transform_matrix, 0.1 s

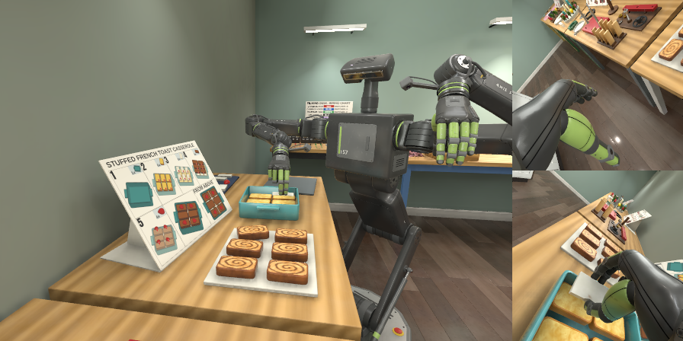R 420 -72 956, 20 19 -96, 69 67 28, 34, tips 15 22 125, 23 71 126, 6 71 125, -10 41 65, -22 39 58. L 352 371 1139, 1 0 -100, -91 -42 -1, 96, tips 15 12 123, 21 -106 124, 4 -106 125, -13 -107 122, -28 -104 102. Base. Camera 1073 588 1247, -61 -76 -23, -78 63 0
right matrix: -0.696 0.690 0.199 0.420 0.718 0.669 0.192 -0.072 -0.001 0.276 -0.961 0.956; gripper: 0.034; thumb: 0.015 0.022 0.125; index: 0.023 0.071 0.126; middle: 0.006 0.071 0.125; ring: -0.010 0.041 0.065; little: -0.022 0.039 0.058
left matrix: 0.419 -0.908 0.012 0.352 -0.908 -0.419 -0.004 0.371 0.009 -0.009 -1.000 1.139; gripper: 0.096; thumb: 0.015 0.012 0.123; index: 0.021 -0.106 0.124; middle: 0.004 -0.106 0.125; ring: -0.013 -0.107 0.122; little: -0.028 -0.104 0.102
base: 0.000 0.000 0.000

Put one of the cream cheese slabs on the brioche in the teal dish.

right matrix: -0.695 0.690 0.201 0.421 0.719 0.668 0.194 -0.070 -0.001 0.279 -0.960 0.956; gripper: 0.032; thumb: 0.015 0.023 0.124; index: 0.023 0.070 0.126; ring: -0.010 0.041 0.064; little: -0.022 0.039 0.059
left matrix: 0.419 -0.908 0.013 0.352 -0.908 -0.419 -0.004 0.371 0.009 -0.011 -1.000 1.139
